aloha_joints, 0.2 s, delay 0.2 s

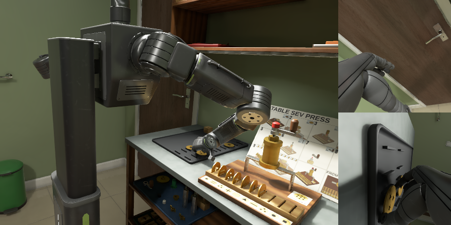R joints 65 32 -116 88 40 3 -35, 478 -9 859, 64 30 -71, -42 91 1, 33, tips 13 7 105, 13 68 105, 6 37 56, -8 34 50, -18 34 46. L joints 116 130 -86 118 76 -63 10, 294 609 1237, 31 14 -94, -85 -40 -34, 81, tips 13 10 103, 18 -89 104, 3 -90 105, -11 -90 102, -24 -88 86. Torso joints 848. Base. Camera -286 -712 1304, 60 76 -24, 80 -60 6
[2.031, 2.278, -1.499, 2.052, 1.324, -1.101, 0.174, 1.00, 0.013, 0.010, 0.103, 0.018, -0.089, 0.104, 0.003, -0.090, 0.105, -0.011, -0.090, 0.102, -0.024, -0.088, 0.086, 1.131, 0.555, -2.021, 1.539, 0.696, 0.061, -0.610, 0.41, 0.013, 0.007, 0.105, 0.013, 0.068, 0.105, 0.006, 0.037, 0.056, -0.008, 0.034, 0.050, -0.018, 0.034, 0.046, 0.848, 0.000, 0.000, 0.000]

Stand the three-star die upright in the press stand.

[2.031, 2.278, -1.499, 2.052, 1.325, -1.101, 0.174, 1.00, 0.013, 0.010, 0.103, 0.018, -0.089, 0.104, 0.003, -0.090, 0.105, -0.011, -0.090, 0.102, -0.024, -0.088, 0.086, 1.174, 0.581, -2.020, 1.606, 0.702, 0.025, -0.595, 0.23, 0.013, 0.019, 0.104, 0.013, 0.057, 0.103, 0.006, 0.038, 0.053, -0.008, 0.035, 0.048, -0.018, 0.035, 0.042, 0.848, 0.000, 0.000, 0.000]
